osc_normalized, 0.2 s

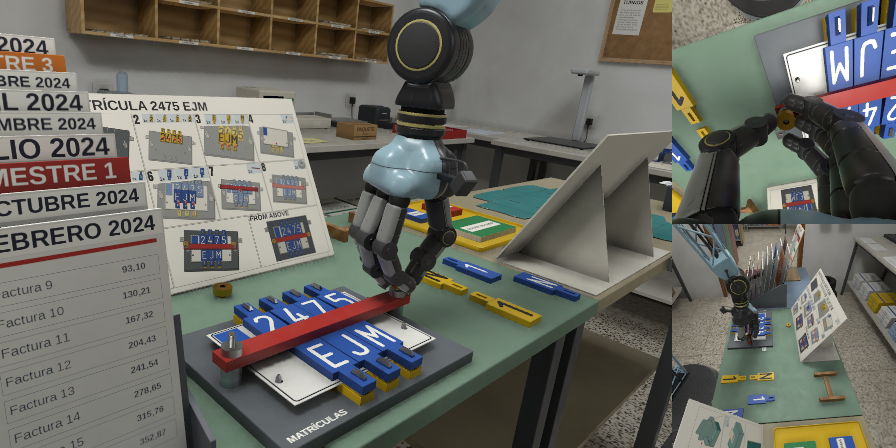R 608 98 85, 0 1 -100, 7 100 1, 21, tips 0 -20 175, 30 8 175, 0 24 178, -30 9 174. Base. Camera 97 511 335, 82 -49 -29, -49 -87 9

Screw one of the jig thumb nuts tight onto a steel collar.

[0.000, 0.001, 0.001, -0.009, 0.003, -0.662, 0.92, 0.000, -0.010, 0.002, 0.000, 0.007, -0.001, 0.000, 0.000, 0.000, 0.000, 0.000, 0.000, 0.000, 0.000, 0.000]
